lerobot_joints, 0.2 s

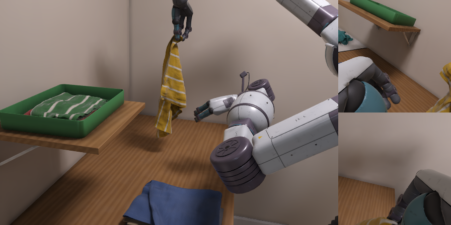R joints 147 35 -125 85 106 -112 148, 718 -307 561, 6 8 -100, -37 -92 -9, 0, tips 20 43 155, 30 62 155, 6 64 155. L joints 72 11 -85 120 -4 -114 151, 578 -182 260, 62 -48 -62, -61 -79 0, 30, tips 21 -33 153, 30 -83 154, 6 -83 155. Torso joints 526. Base. Camera 468 974 669, 20 -92 -33, -97 -23 4
{"right_j1.pos": 146.6, "right_j2.pos": 34.6, "right_j3.pos": -124.9, "right_j4.pos": 84.6, "right_j5.pos": 105.6, "right_j6.pos": -112.1, "right_j7.pos": 148.2, "right_grip.pos": 0, "right_thumb_x.pos": 19.6, "right_thumb_y.pos": 43.4, "right_thumb_z.pos": 154.5, "right_index_x.pos": 29.8, "right_index_y.pos": 62.4, "right_index_z.pos": 154.9, "right_middle_x.pos": 6.0, "right_middle_y.pos": 64.4, "right_middle_z.pos": 155.0, "left_j1.pos": 71.9, "left_j2.pos": 11.1, "left_j3.pos": -85.1, "left_j4.pos": 120.2, "left_j5.pos": -3.9, "left_j6.pos": -114.2, "left_j7.pos": 151.4, "left_grip.pos": 25, "left_thumb_x.pos": 21.0, "left_thumb_y.pos": -33.2, "left_thumb_z.pos": 153.4, "left_index_x.pos": 30.2, "left_index_y.pos": -82.9, "left_index_z.pos": 154.5, "left_middle_x.pos": 5.7, "left_middle_y.pos": -83.5, "left_middle_z.pos": 154.6, "t1.pos": 525.7, "forward.pos": 0.0, "left.pos": 0.0, "turn_left.pos": 0.0}

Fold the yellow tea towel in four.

{"right_j1.pos": 146.9, "right_j2.pos": 34.2, "right_j3.pos": -124.6, "right_j4.pos": 83.8, "right_j5.pos": 108.0, "right_j6.pos": -113.1, "right_j7.pos": 150.4, "right_grip.pos": 0, "right_thumb_x.pos": 21.7, "right_thumb_y.pos": 56.1, "right_thumb_z.pos": 151.2, "right_index_x.pos": 29.8, "right_index_y.pos": 56.4, "right_index_z.pos": 152.9, "right_middle_x.pos": 6.3, "right_middle_y.pos": 61.1, "right_middle_z.pos": 153.5, "left_j1.pos": 63.8, "left_j2.pos": 8.4, "left_j3.pos": -78.6, "left_j4.pos": 119.4, "left_j5.pos": -12.8, "left_j6.pos": -114.0, "left_j7.pos": 143.2, "left_grip.pos": 25, "left_thumb_x.pos": 21.2, "left_thumb_y.pos": -33.5, "left_thumb_z.pos": 153.4, "left_index_x.pos": 30.2, "left_index_y.pos": -82.9, "left_index_z.pos": 154.5, "left_middle_x.pos": 5.8, "left_middle_y.pos": -83.5, "left_middle_z.pos": 154.6, "t1.pos": 525.3, "forward.pos": 0.0, "left.pos": 0.1, "turn_left.pos": 0.0}
